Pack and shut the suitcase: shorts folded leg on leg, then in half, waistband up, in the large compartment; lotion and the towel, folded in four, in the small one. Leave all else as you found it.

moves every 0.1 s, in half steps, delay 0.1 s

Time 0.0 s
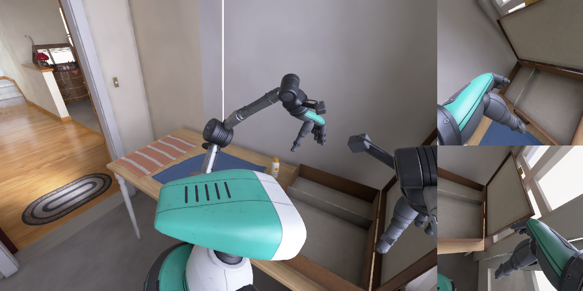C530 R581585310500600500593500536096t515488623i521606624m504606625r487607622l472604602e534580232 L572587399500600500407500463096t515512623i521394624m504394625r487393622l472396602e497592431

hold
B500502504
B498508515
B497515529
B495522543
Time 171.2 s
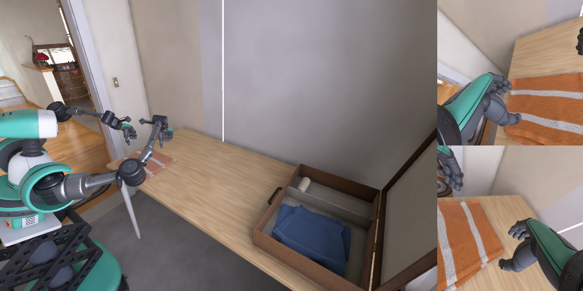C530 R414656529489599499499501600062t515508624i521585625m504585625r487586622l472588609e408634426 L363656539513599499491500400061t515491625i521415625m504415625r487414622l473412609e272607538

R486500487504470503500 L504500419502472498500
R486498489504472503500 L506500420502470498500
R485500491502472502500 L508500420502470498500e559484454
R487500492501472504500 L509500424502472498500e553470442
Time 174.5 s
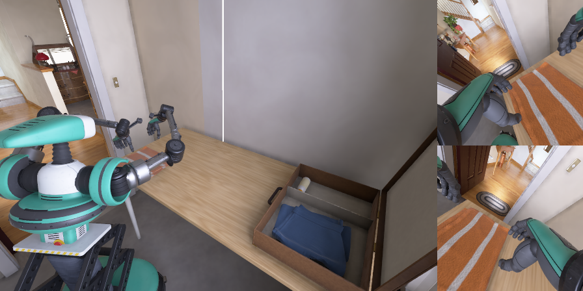C530 R394656554489599491419497558062t515508624i521585625m504585625r487586622l472588609e444637472 L366656518509598516576504435061t515491625i521415625m504415625r487414622l473412609e298598489

hold
hold
R498514500 L498514500
R496532499 L498532502
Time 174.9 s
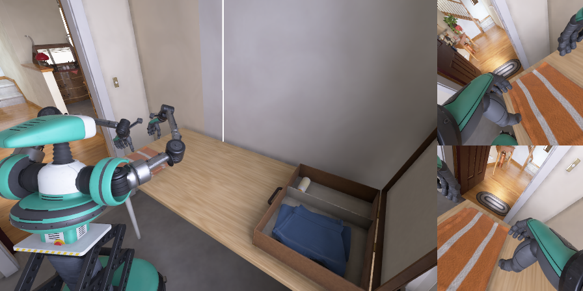C530 R395656554489599491419497558062t515508624i521585625m504585625r487586622l472588609e444637472 L366656518509598516576504435061t515491625i521415625m504415625r487414622l473412609e298598489

R494552501 L495552503
R492564501 L495564503
R492570499 L493568503
R492570499 L495570503e506524511
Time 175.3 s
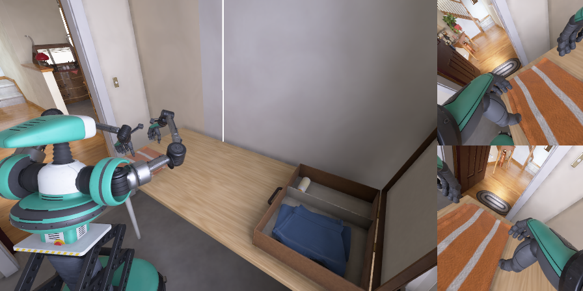C530 R393666554489599490419497558062t515508624i521585625m504585625r487586622l472588609e445642471 L365666519508598516576504435061t515491625i521415625m504415625r487414622l473412609e298602492

R492570501e503524492 L495570503e508524510
R492568501 L493566503e506526511
R494550499 L496550501e505522509
R496534499 L498534500e505514505
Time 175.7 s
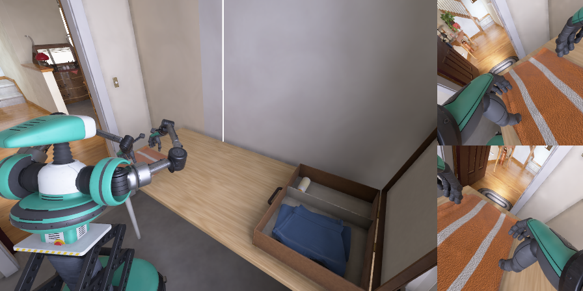C530 R392681555489599491419496558062t515508624i521585625m504585625r487586622l472588609e446647470 L364682520508598516576504435061t515491625i521415625m504415625r487414622l473412609e300608494

R498524500 L498524500500498500500
R498522500 L498522500
R500522498 L500524498
R500518500 L500520500e499522508
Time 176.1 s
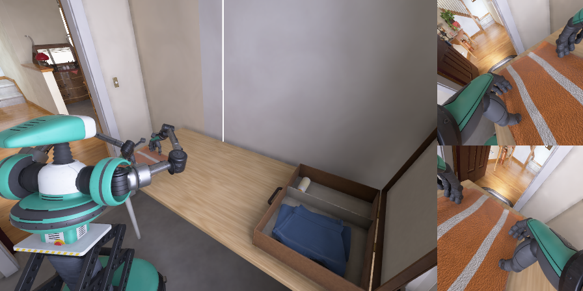C530 R391688554489599490419496558062t515508624i521585625m504585625r487586622l472588609e446650469 L364688520508598516576504435061t515491625i521415625m504415625r487414622l473412609e301611495

R500514500 L500514500e494528511
R498512500 L500510500e494524509
R500510500 L500510500
R500508500 L500512500
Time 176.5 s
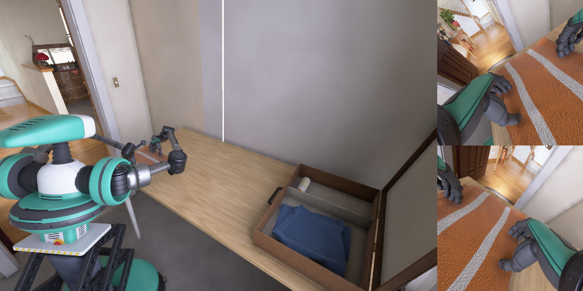C530 R391691555489599491419496558063t515508624i521585625m504585625r487586622l472588609e445651469 L364691520508598516576504435061t515492625i521415625m504415625r488414622l473412609e301615497

R500506500500498500500 Lt501501500
Rm501501500r501500499
R502506500500500500500
Rt500501500
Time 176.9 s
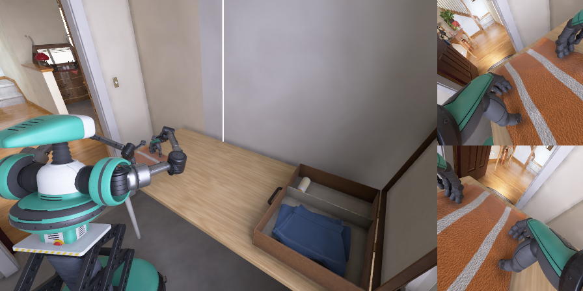C530 R391692554489599491418496557063t515508624i521585625m504585625r487586622l472588609e445651469 L364692520509598516576504435061t515492624i521415625m504415625r488414622l473412609e301616497

Rt500502500i500498500m500499500r500498500l500498500 Lt500498500i500502500m500502500r500502500l500502500
Rt500507500i500496500m500498500r499494500l500494500 L500508500t500494500i500504500r500506500l500506500
Rt501515499i500492500m500496500l500494500 Lt501485499i500508500m500504500l500506500
Rt502527496i500487499m500492499r500495500l500496500 Lt501473496i499513499m500507499r500505500l500504500
